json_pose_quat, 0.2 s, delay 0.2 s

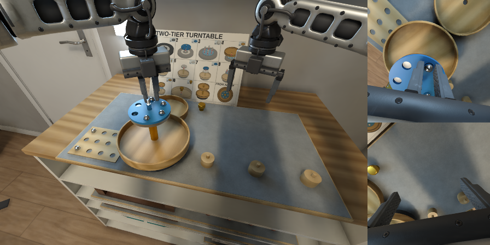R 538 -222 172, 0 0 -100, -59 -81 0, 110. L 507 68 185, 0 -1 -100, 30 -95 1, 19. Base. Camera 124 -4 422, 75 -4 -66, -5 -100 0
{"right": {"position": [0.538, -0.222, 0.172], "rotation": [0.000, -0.951, 0.310, -0.001], "gripper": 0.110}, "left": {"position": [0.507, 0.068, 0.185], "rotation": [0.004, 0.989, 0.151, -0.001], "gripper": 0.019}, "base": [0.000, 0.000, 0.000]}

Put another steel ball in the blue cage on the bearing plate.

{"left": {"position": [0.507, 0.068, 0.189], "gripper": 0.027}}
